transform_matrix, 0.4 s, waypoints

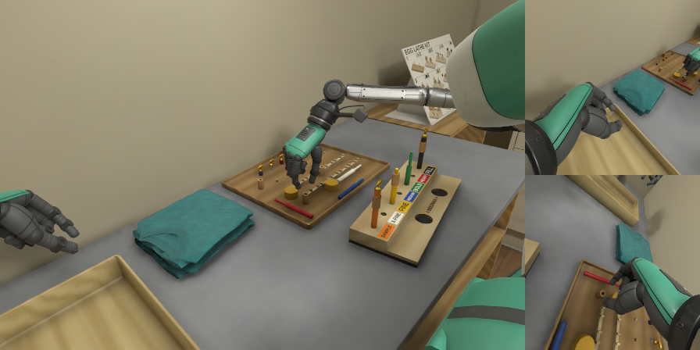R 595 -160 70, -1 0 -100, 17 98 0, 15, tips 15 26 125, 15 68 125, 7 43 74, -10 40 66, -22 39 59. L 616 343 190, -20 -54 -82, -94 35 -1, 11, tips 15 -28 125, 15 -65 125, 6 -44 74, -10 -40 66, -22 -39 60. Base. Camera 121 386 489, 66 -57 -48, -68 -73 -7
right matrix: -0.985 0.173 -0.007 0.595 0.173 0.985 0.002 -0.160 0.007 0.001 -1.000 0.070; gripper: 0.015; thumb: 0.015 0.026 0.125; index: 0.015 0.068 0.125; middle: 0.007 0.043 0.074; ring: -0.010 0.040 0.066; little: -0.022 0.039 0.059
left matrix: -0.288 -0.938 -0.196 0.616 -0.767 0.348 -0.539 0.343 0.573 -0.005 -0.819 0.190; gripper: 0.011; thumb: 0.015 -0.028 0.125; index: 0.015 -0.065 0.125; middle: 0.006 -0.044 0.074; ring: -0.010 -0.040 0.066; little: -0.022 -0.039 0.060
base: 0.000 0.000 0.000

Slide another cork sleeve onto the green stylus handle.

right matrix: -0.985 0.173 0.001 0.596 0.173 0.985 0.004 -0.162 0.000 0.004 -1.000 0.030; thumb: 0.015 0.026 0.124; index: 0.015 0.067 0.126; ring: -0.010 0.041 0.065; little: -0.021 0.039 0.060
left matrix: -0.288 -0.938 -0.194 0.615 -0.767 0.347 -0.539 0.343 0.573 -0.006 -0.819 0.192; index: 0.015 -0.065 0.126; little: -0.021 -0.039 0.060
